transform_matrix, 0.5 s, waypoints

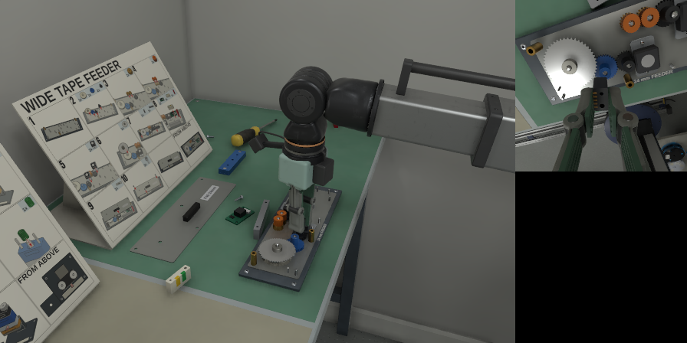R 745 18 79, 0 -1 -100, -27 -96 1, 13. Base. Camera 578 673 561, 30 -81 -50, -94 -35 0
matrix: 0.964 -0.266 -0.002 0.745 -0.266 -0.964 -0.006 0.018 0.000 0.006 -1.000 0.079; gripper: 0.013
base: 0.000 0.000 0.000

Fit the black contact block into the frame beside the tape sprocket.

matrix: 1.000 -0.014 -0.001 0.734 -0.014 -1.000 -0.006 0.081 -0.001 0.006 -1.000 0.060; gripper: 0.008
